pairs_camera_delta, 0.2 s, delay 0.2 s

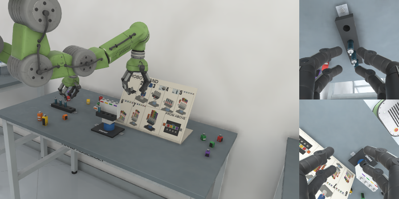R -65 -42 1204, -9 93 35, -94 4 -33, 48, tips 19 -32 146, 18 32 147, -18 32 147, -18 -32 146. L -488 -24 1590, -35 75 56, -69 20 -70, 23, tips 18 20 147, 18 -19 147, -18 -19 147, -18 19 146. Base. Camera 1442, 9 -93 -35

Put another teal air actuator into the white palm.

R: position x=+0 y=+0 z=+0 grip=-1 thumb thumb_x=-1 thumb_y=+0 thumb_z=+0 index index_x=+0 index_y=+0 index_z=+0 middle middle_x=+0 middle_y=+0 middle_z=+0 ring ring_x=+0 ring_y=+1 ring_z=+0 | L: position x=-6 y=+40 z=+12 rotation rx=-0.1 ry=+0.0 rz=+0.0 grip=+4 thumb thumb_x=+0 thumb_y=+1 thumb_z=+0 index index_x=+0 index_y=-2 index_z=+0 middle middle_x=+0 middle_y=-2 middle_z=+0 ring ring_x=+0 ring_y=+2 ring_z=+0 | base forward=+0 left=+0 turn_left=+0.0
